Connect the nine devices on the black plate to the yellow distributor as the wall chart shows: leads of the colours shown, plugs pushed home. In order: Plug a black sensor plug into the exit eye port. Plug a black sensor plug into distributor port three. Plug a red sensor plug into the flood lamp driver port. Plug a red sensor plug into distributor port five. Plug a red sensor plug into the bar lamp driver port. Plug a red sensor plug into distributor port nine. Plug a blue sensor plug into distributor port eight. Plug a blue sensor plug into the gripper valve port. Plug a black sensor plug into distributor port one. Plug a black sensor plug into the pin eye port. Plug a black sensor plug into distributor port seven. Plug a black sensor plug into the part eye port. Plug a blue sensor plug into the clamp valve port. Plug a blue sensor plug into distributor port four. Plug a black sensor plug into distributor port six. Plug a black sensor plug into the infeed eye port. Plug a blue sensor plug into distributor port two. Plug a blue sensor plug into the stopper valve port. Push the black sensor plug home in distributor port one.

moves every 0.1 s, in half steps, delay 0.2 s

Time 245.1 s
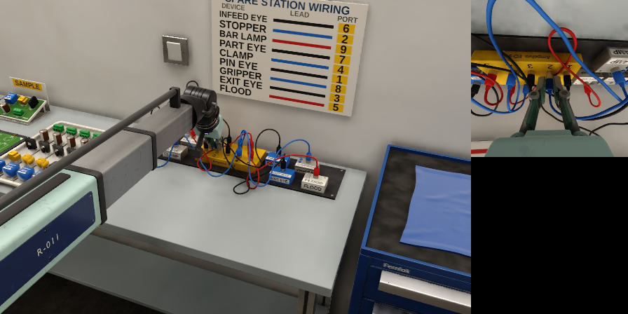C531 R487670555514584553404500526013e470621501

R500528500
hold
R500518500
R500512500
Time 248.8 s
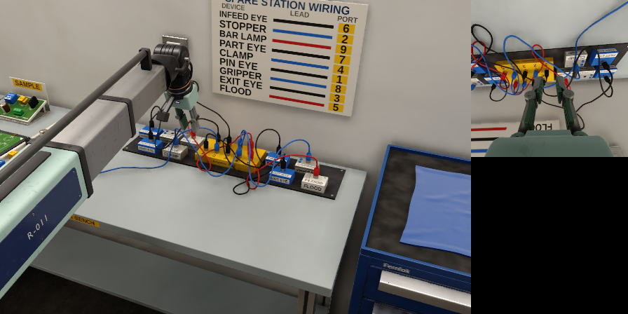C531 R464649543510597523410499544023e451595507

R347504465440542543500
R345504466442542547500
R345502466446542551500
R345502466448542555500
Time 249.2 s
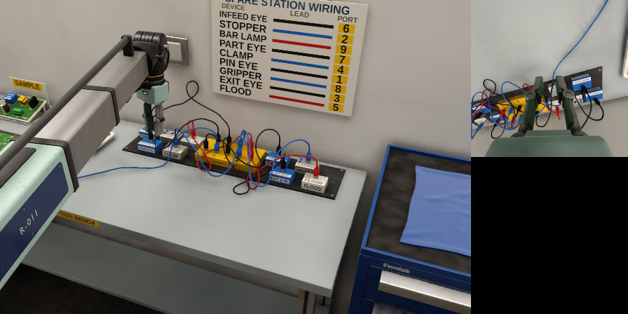C531 R440649537491599490423499564023e440595520

R346502468452542557500
R346504468454542561500
R347512469458542563500
R354528470462542563500
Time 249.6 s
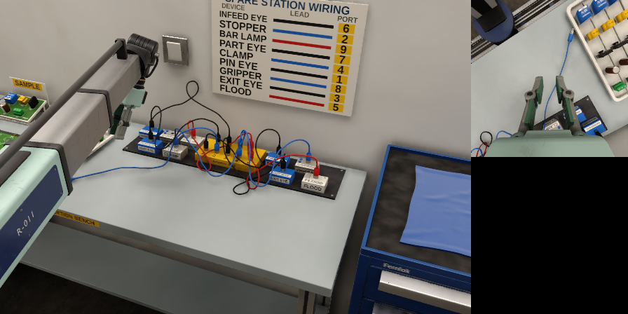C531 R416649532459586470440499580023e435603525

R374554477468538557500
R401578483476532551500
R434590489484522537500
R462588494490514524500
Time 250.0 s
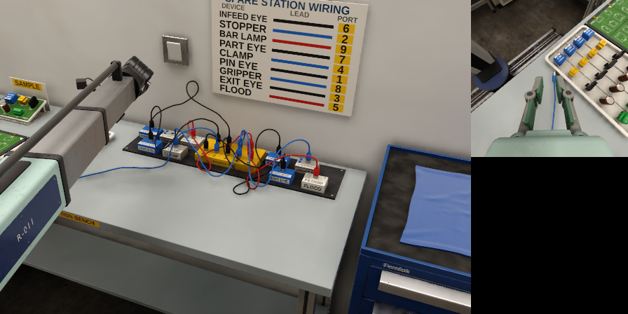C531 R394654528428562468459500591023e431621521

R483568498
R493546499
hold
R500512500
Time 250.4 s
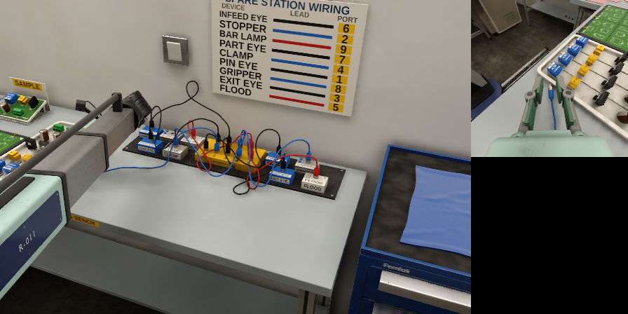C531 R387667527418550471466500594023e431636519

hold
hold
hold
hold
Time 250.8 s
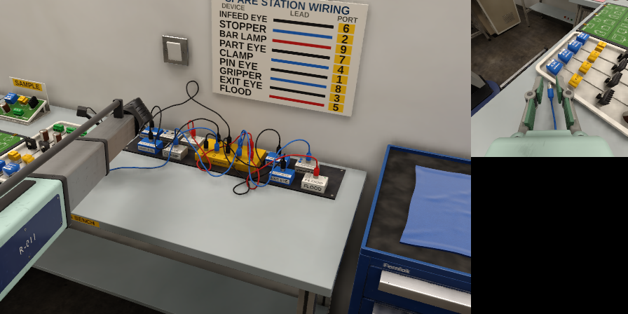C531 R387669527418549471467500594023e431637519

R500512500
R500524500500502500500
R500536500
R502544499499502498500
R502548499
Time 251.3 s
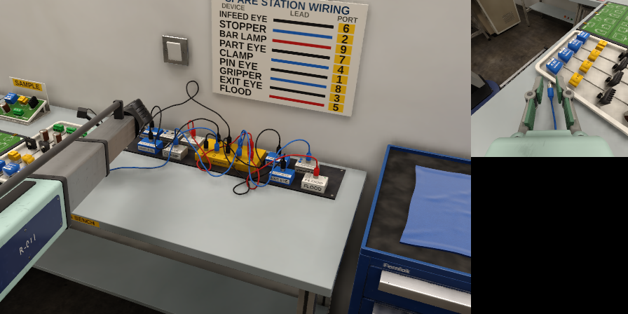C531 R387671527418549471467500594023e431640519

R502548499499502498500
R500540500
R500530500
R500518500
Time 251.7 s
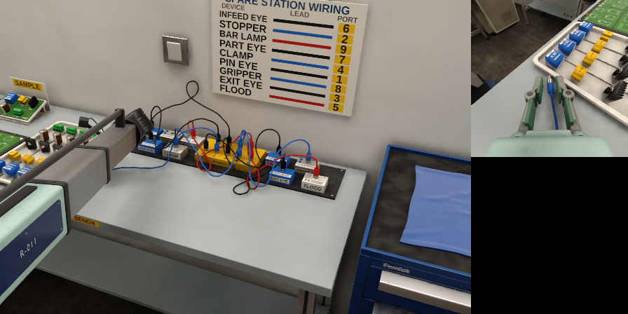C531 R387679527418550472468501595023e431646518

hold
hold
hold
hold
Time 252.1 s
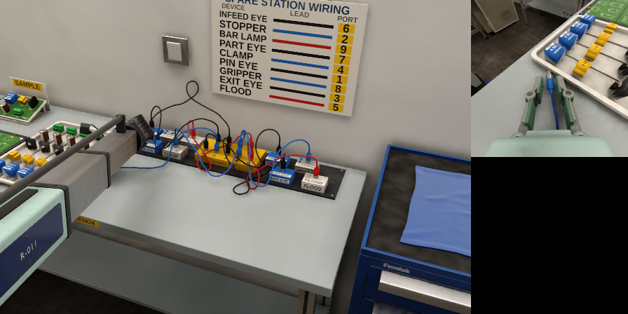C531 R387682527418550472468501595023e431648518

R500500500502500499476
hold
hold
hold
hold
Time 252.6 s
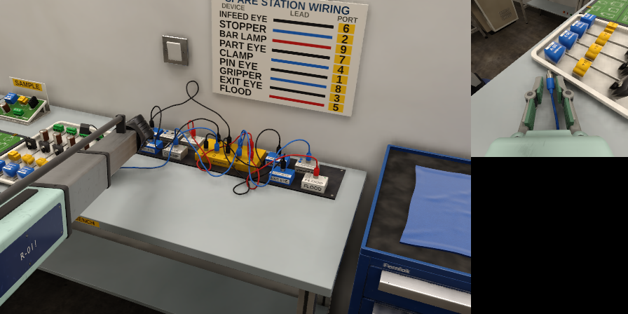C531 R387682527418550472468500595014e431648518

hold
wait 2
R507484505
R516464507
R518428508
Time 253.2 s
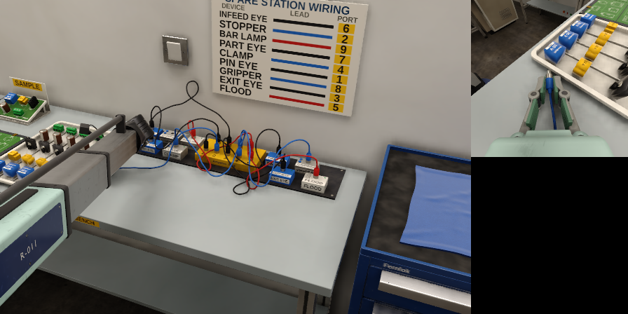C531 R387681527418551472468500595013e431647518

R518396508503500494500
R517370509508502477500
R521360516511504459500
R539370536517506444500
